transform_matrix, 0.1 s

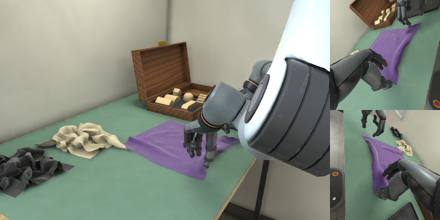R 298 -170 834, -2 -1 -100, 69 73 -3, 44, tips 17 16 124, 26 77 125, 6 77 125, -13 40 66. L 305 96 839, -2 0 -100, -81 59 2, 44, tips 16 -17 124, 26 -77 125, 6 -77 125, -13 -40 67. Base. Camera 42 745 1224, 48 -81 -34, -85 -52 4
right matrix: -0.726 0.687 -0.023 0.298 0.687 0.726 -0.015 -0.170 0.007 -0.027 -1.000 0.834; gripper: 0.044; thumb: 0.017 0.016 0.124; index: 0.026 0.077 0.125; middle: 0.006 0.077 0.125; ring: -0.013 0.040 0.066
left matrix: -0.591 -0.806 -0.018 0.305 -0.806 0.591 0.001 0.096 0.010 0.015 -1.000 0.839; gripper: 0.044; thumb: 0.016 -0.017 0.124; index: 0.026 -0.077 0.125; middle: 0.006 -0.077 0.125; ring: -0.013 -0.040 0.067
base: 0.000 0.000 0.000

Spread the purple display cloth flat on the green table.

right matrix: -0.714 0.699 -0.024 0.300 0.700 0.714 -0.014 -0.167 0.007 -0.027 -1.000 0.836; thumb: 0.016 0.017 0.124; index: 0.027 0.077 0.125
left matrix: -0.646 -0.763 -0.025 0.306 -0.763 0.646 0.007 0.094 0.011 0.024 -1.000 0.842; thumb: 0.017 -0.017 0.124; ring: -0.014 -0.041 0.066
